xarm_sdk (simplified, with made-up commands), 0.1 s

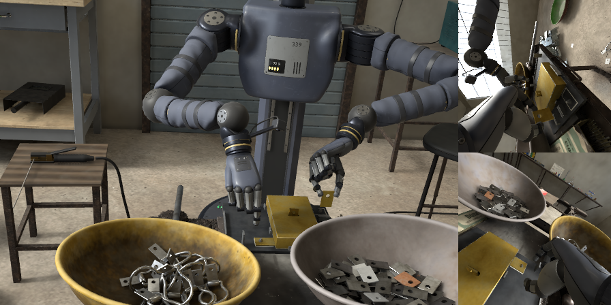R 647 -24 689, 1 17 -98, 97 24 5, 24, tips 15 19 124, 15 74 125, 6 43 74, -10 40 66, -21 39 59. L 524 140 703, 73 16 -67, -25 97 -4, 13, tips 15 -27 124, 15 -65 126, 7 -45 63, -10 -43 56, -22 -42 51. Base. Camera 1660 26 1296, -90 -10 -42, -14 99 6
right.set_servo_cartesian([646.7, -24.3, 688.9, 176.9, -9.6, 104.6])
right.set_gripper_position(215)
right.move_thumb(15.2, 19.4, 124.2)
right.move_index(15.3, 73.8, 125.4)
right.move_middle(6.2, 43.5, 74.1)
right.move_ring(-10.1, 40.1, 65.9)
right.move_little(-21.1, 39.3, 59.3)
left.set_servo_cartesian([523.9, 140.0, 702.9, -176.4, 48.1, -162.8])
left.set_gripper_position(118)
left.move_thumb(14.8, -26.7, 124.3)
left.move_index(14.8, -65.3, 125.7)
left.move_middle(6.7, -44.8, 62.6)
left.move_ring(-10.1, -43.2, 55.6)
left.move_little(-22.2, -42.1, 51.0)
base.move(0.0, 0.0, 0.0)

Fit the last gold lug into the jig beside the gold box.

right.set_servo_cartesian([631.3, -38.8, 712.8, 177.2, -9.6, 104.5])
right.set_gripper_position(220)
right.move_thumb(15.1, 19.3, 124.0)
right.move_index(15.3, 73.6, 125.4)
right.move_middle(6.1, 43.7, 73.7)
right.move_ring(-10.2, 40.0, 65.9)
right.move_little(-21.6, 39.3, 59.7)
left.set_servo_cartesian([520.0, 142.2, 709.9, -172.0, 43.3, -153.6])
left.set_gripper_position(0)
left.move_thumb(15.9, -42.2, 120.3)
left.move_index(16.9, -50.1, 121.5)
left.move_middle(6.7, -44.8, 62.5)
left.move_ring(-10.2, -43.5, 55.3)
left.move_little(-21.4, -41.3, 51.1)
base.move(-0.1, 0.0, 0.0)
